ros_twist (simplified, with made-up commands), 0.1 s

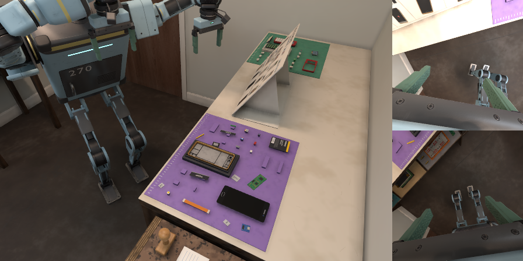R 363 40 301, 0 0 -100, 0 -100 0, 110. L 345 429 208, 0 0 -100, 0 -100 0, 110. Base. Camera 1175 -205 689, -60 42 -68, 57 82 0

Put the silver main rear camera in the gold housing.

right_twist: {linear: {x: 0.000, y: 0.000, z: 0.000}, angular: {x: 0.00, y: 0.00, z: 0.00}}
right_gripper: {position: 0.110}
left_twist: {linear: {x: 0.000, y: 0.000, z: 0.000}, angular: {x: 0.00, y: 0.00, z: 0.00}}
left_gripper: {position: 0.110}
cmd_vel: {linear: {x: 0.085, y: 0.011}, angular: {z: 0.47}}
